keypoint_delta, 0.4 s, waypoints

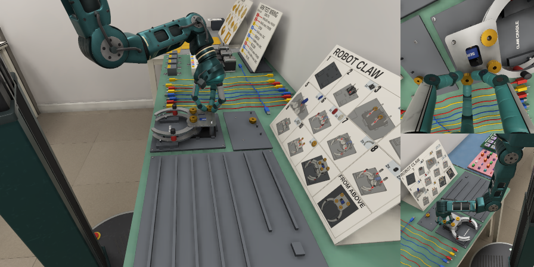R 24 381 681, 0 100 0, -69 0 72, 19, tips 0 -18 152, 15 9 152, -16 9 152. Base. Camera 446, -1 58 81, 100 2 0

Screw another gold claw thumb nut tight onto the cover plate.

R501499500487499486513499513t500498499i501501499m499501499 B500500500
